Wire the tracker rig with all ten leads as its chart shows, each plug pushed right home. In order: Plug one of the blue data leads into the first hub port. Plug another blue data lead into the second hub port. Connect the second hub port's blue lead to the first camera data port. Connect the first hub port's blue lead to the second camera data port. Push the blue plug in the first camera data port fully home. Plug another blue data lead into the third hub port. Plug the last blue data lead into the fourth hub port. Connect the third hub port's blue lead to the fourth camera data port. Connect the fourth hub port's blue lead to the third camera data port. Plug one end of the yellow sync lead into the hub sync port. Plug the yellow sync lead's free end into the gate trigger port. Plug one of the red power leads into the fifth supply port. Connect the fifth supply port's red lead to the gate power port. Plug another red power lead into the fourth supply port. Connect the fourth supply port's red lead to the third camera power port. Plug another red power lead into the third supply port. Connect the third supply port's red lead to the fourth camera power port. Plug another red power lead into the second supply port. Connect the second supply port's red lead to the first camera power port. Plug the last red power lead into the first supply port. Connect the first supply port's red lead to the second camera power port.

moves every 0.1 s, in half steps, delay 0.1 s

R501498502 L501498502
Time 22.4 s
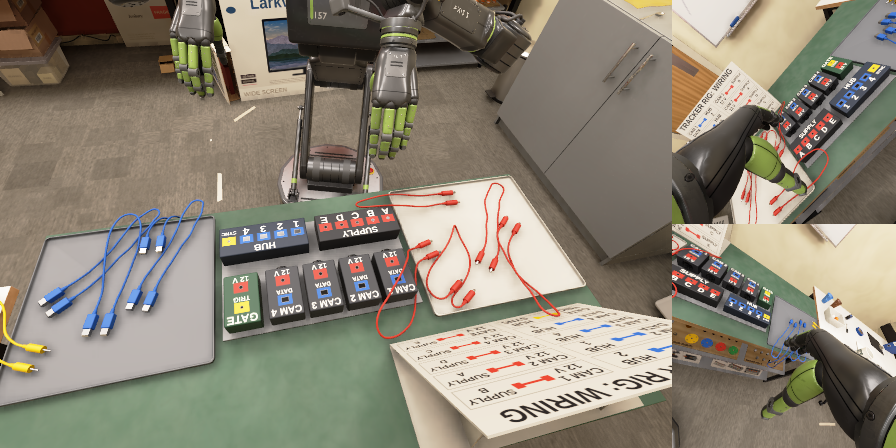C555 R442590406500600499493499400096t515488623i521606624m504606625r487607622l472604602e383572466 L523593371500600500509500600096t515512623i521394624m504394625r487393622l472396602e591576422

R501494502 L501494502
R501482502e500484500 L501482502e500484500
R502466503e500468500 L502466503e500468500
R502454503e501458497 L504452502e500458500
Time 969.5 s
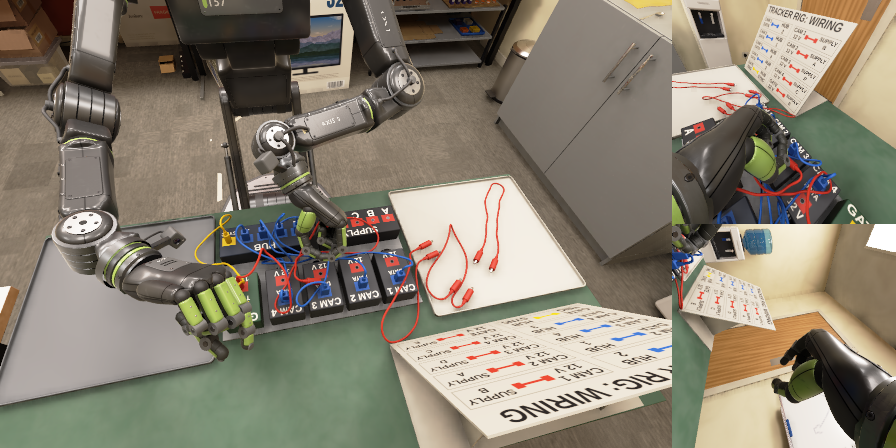C555 R471596274550548428581444519013t515527624i515567625m506543574r490541566l478539559e395589369 L498622316491574433401500514000t515457607i519449608m506455563r490457556l478458551e536591400

R435472491 L500484500t503497497i501503497
R459480495 Lt502499498i501501498
R482490497 Lt502499498i501501499m500501503r500501502l501501502
L502500503m500501505r500502504l501502504
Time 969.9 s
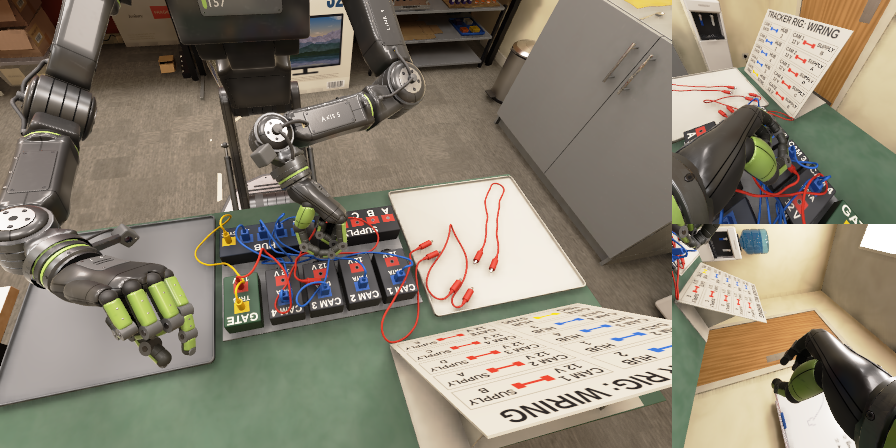C555 R459591272550547428580444519013t515527624i515567625m506543574r490541566l478539559e386586369 L497620316491574433401500514000t516459606i520448607m506454560r490456554l478457549e536590399

Li500501500m500501506r500502504l501502504
Lm500501504r500501503
Lm500501503r500500502l500500502
R500498504
L501498502503502501500t501500499i501499499m500500502r500501501
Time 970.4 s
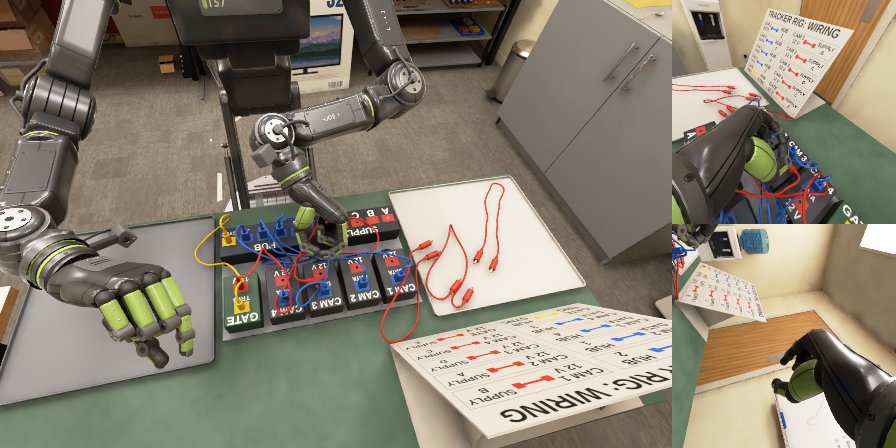C555 R459591272550547428580444519013t515527624i515567625m506543574r490541566l478539559e386586368 L498620316491574433401500514000t517459606i520448608m506456567r490458559l479460553e536590399

L500496500506504499500t501506500i500493500m500500503r500500502l500500502
L500494500514508496500t500512501i499487501m500500506r500499503
L501496497520512495500t500514501i498486501m500500506r500499504l501502504
L500496496524516492500t500509501r500500502
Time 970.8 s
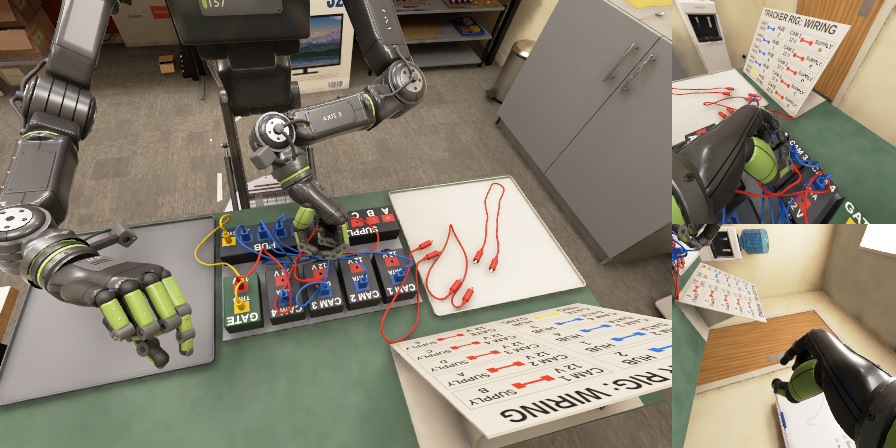C555 R459591272550547428580444519013t515527624i515567625m506543574r490541566l478539559e386586368 L497620316490578438402501517000t517464606i520441608m506456571r490458561l478459556e536589399

L498496497526518489500t500504500i498497500r500500502l501501503e498472482
L501494497526516489500i499500500r500501501
L501494497525516487500t500499500l500500501
L498496497525518487500i500501500r500501501
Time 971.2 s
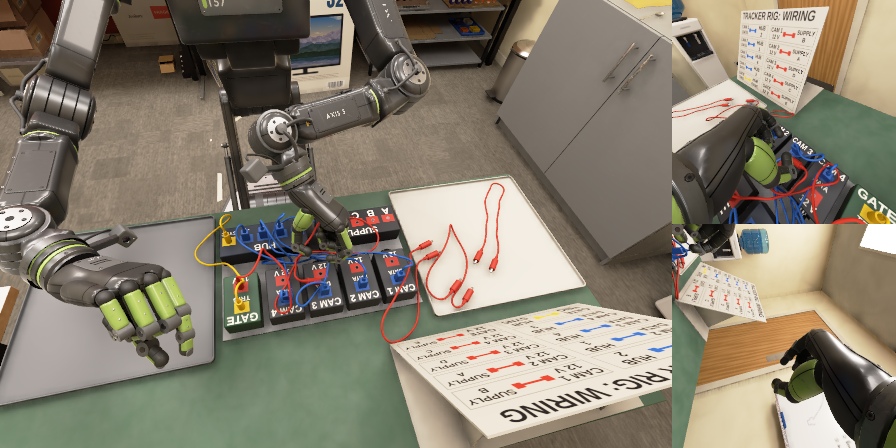C555 R459591272550547428580444519013t515527624i515567625m506543574r490541566l478539559e386586369 L497620315490590457405504531014t517473606i518433608m506456575r490458565l479461559e535583394

L498496497524518485500
L498496497524518485500i500501500r500501501
L498496497523518484500
L498498497523518484500
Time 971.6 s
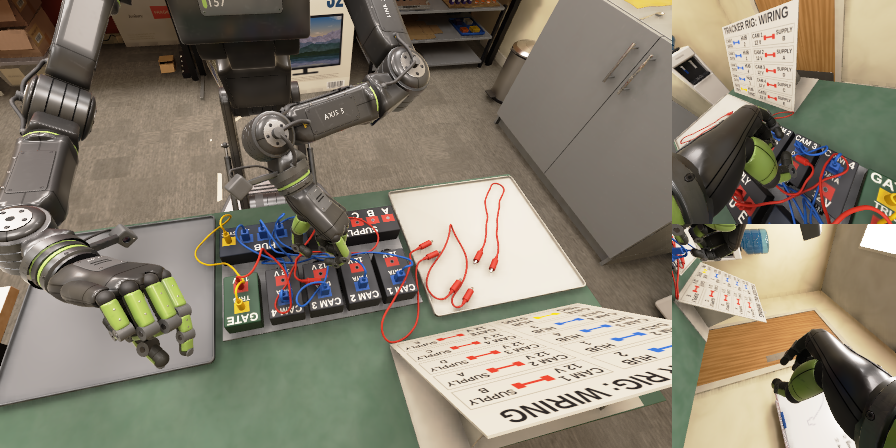C555 R459591272550547428580443519013t515527624i515567625m506543574r490541566l478539559e386586369 L497620315495596473410507543012t517472606i518434608m506456575r490459565l479461560e533579391

L499498498522518482500
L497498499521520480500
L496496498519520481500
L496496498519520481500
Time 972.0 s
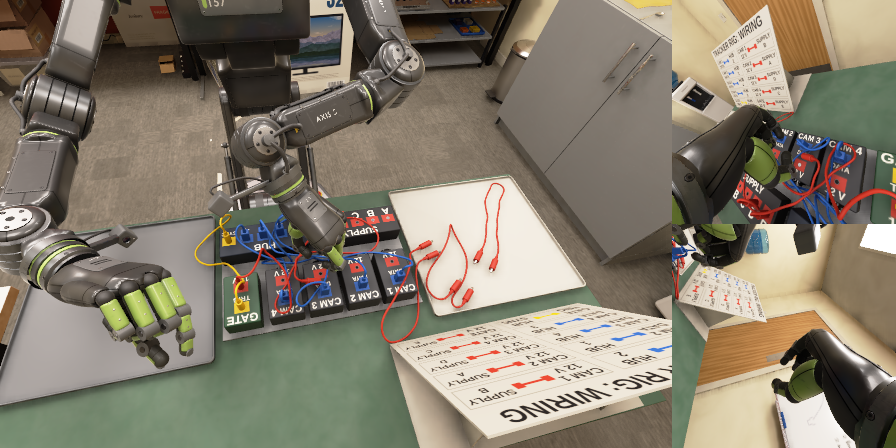C555 R459591272550547428580444519013t515527624i515567625m506543574r490541566l478539559e386586369 L497620315506599490419510557012t517472606i518434608m506456575r490460566l479461560e529575388

L496498498518520480500e476476484
L497500499517520478500
L496498498516520476500
L496498498516520476500
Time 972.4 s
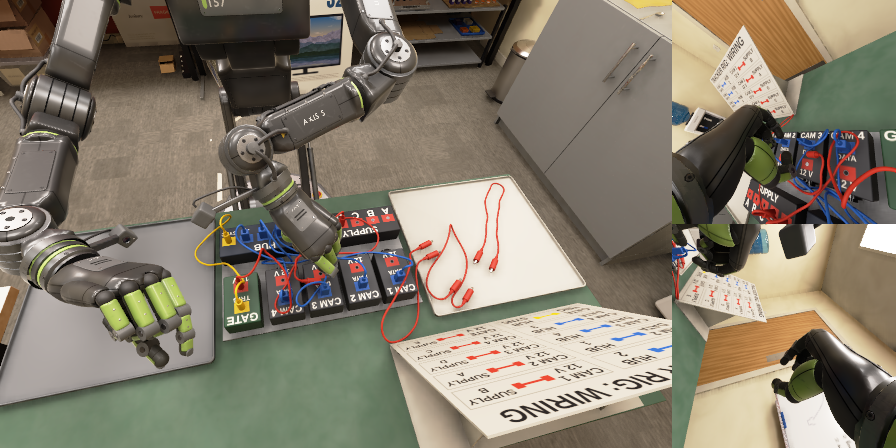C555 R459591272550547428580443519013t515527624i515567625m506543574r490541566l478539559e386586369 L496620314521598502430513571012t517472606i518434608m506456575r490460566l479461560e524571385

L497498499514520477500
L496500500514520477500
L496500500513520475500
L496500500513522475500
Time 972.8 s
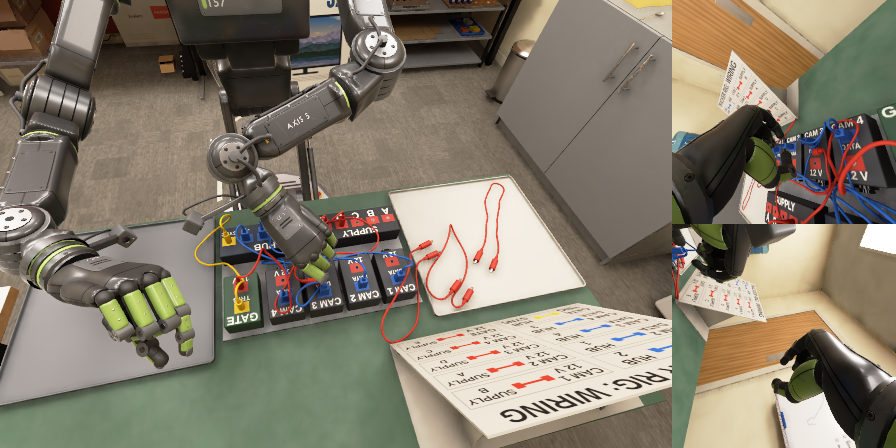C555 R459591272550547428580443519013t515527624i515567625m506543574r490541566l478539559e385586369 L496620314539592509445515582012t517472606i518434608m506456575r490460566l479461560e519569383

L498500501511522477500
L497506502508518479500
R502496503 L499516503506514482500
L499526503504508491500e484522505
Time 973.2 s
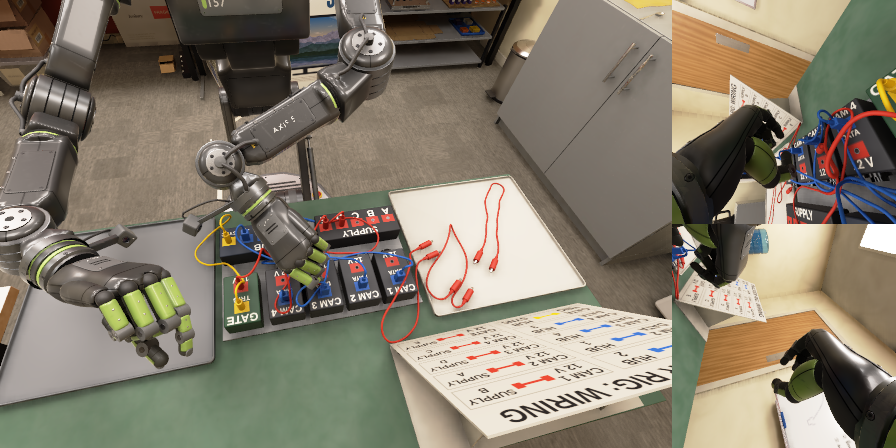C555 R459591272550547428580443519013t515527624i515567625m506543574r490541566l478539559e385586369 L496621313556582509461516591012t517472606i518434608m506456575r490460566l479461560e515568382

L499532503502504496500e487528510
L502532503
L502522503
L502512503
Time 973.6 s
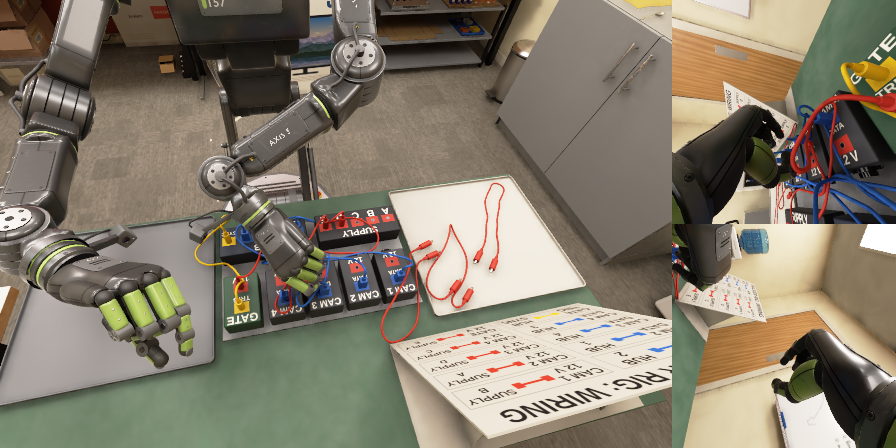C555 R459591272550547428580444519013t515527624i515567625m506543574r490541566l478539559e385586368 L496628313561579509466516593012t517472606i518434608m506456575r490460566l479461560e512574384

hold
hold
hold
L502502503
L502506503
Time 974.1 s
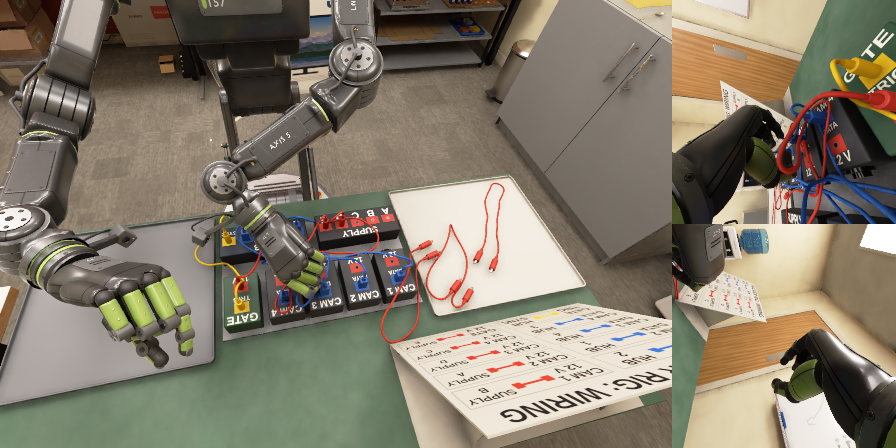C555 R459591272550547428580443519013t515527624i515567625m506543574r490541566l478539559e386586368 L496629313561579509466516593012t517472606i518434608m506456575r490460566l479461560e512574384

L504510502
L504514502
L503518505
L503518505
